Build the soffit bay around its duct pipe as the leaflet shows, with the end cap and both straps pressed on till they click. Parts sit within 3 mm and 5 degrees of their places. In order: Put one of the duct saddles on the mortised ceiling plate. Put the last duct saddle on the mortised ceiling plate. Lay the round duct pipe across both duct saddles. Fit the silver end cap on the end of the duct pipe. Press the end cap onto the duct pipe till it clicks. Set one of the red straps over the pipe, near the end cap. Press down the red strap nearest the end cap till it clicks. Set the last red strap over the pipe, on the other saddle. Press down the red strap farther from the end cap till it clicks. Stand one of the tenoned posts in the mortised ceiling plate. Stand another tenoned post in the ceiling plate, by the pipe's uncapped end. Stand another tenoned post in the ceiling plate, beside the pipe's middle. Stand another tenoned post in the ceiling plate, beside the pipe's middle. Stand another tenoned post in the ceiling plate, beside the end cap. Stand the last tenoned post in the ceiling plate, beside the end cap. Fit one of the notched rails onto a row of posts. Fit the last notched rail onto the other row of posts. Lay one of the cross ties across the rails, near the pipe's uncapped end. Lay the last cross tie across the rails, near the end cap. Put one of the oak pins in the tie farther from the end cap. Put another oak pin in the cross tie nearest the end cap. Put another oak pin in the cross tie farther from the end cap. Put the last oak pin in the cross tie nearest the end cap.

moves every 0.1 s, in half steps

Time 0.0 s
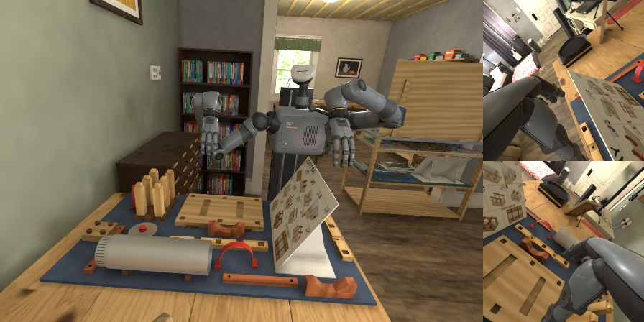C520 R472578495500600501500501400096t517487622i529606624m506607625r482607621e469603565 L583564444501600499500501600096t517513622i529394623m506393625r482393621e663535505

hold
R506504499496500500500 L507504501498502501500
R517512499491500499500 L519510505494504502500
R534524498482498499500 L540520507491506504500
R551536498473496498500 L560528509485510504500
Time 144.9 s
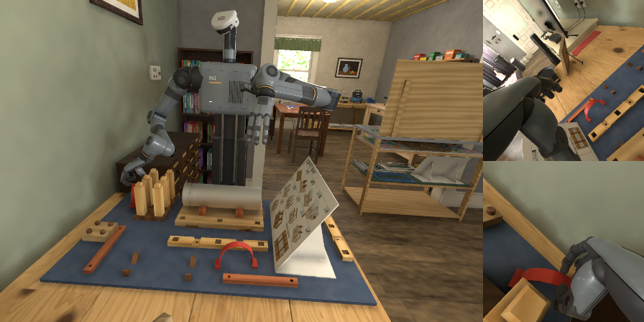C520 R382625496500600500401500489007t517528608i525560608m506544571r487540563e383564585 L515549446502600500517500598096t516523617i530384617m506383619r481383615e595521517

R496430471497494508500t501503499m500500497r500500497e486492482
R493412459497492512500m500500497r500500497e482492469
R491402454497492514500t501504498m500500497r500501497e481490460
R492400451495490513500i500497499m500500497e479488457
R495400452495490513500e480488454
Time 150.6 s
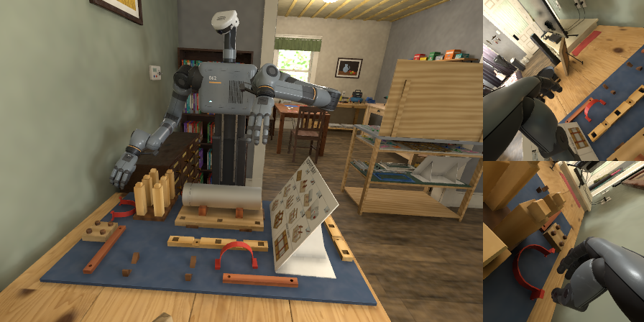C520 R374624488466594495500495400025t517526623i525567625m506568624r486568621e400568602 L515549446502600500517500598096t516523617i530384617m506383619r481383615e595521517

R520562500508490508500
R513542501504492505500
R506520499
hold
R500500500500500500500
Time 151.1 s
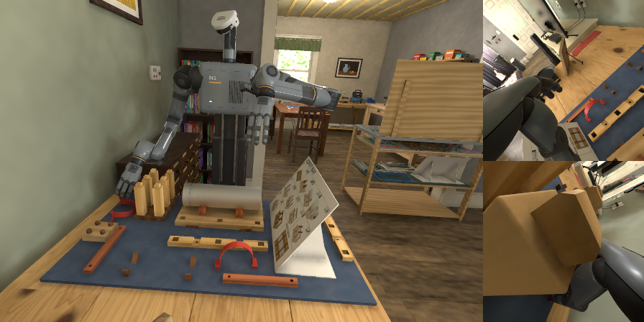C520 R377634488463593497507499400025t517526623i525567625m506567624r486568621e402570600 L515549446502600500517500598096t516523617i530384617m506383619r481383615e595521517

hold
hold
R499510503
R500522504503500501500
R502530504
R500530500
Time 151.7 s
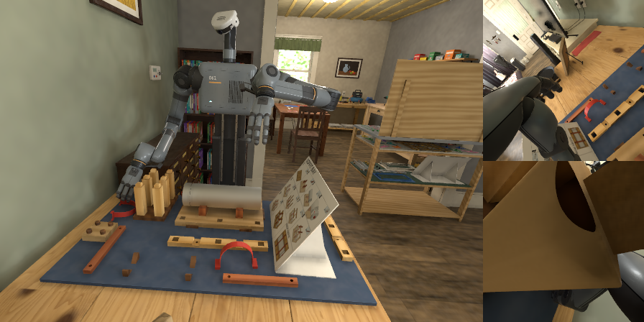C520 R377639489462593498507500400025t517526623i525567625m506567624r486568621e403571599 L515549446502600500517500598096t516523617i530384617m506383619r481383615e595521517

R500530500
R501524502
R501514502
R500504500
hold
hold
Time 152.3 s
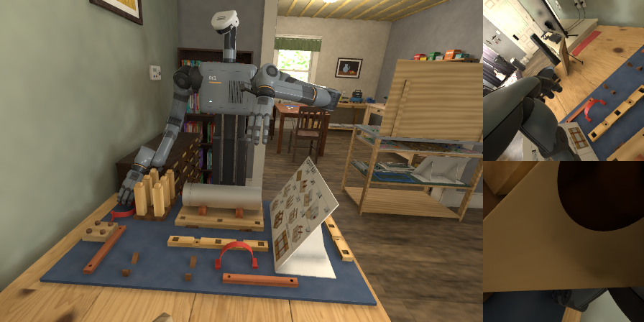C520 R377643489462593498507500400025t517526623i525567625m506567624r486568621e404572598 L515549446502600500517500598096t516523617i530384617m506383619r481383615e595521517

Rt500502500i500497500m500498500r500497500
Rt500504500i500495500m500495500r500495500
Ri500495500
Rt500503500i499495500m500495500r500495500
Rt500503500i499495500m500495500r500495500
Ri499494500m500495500r500495500
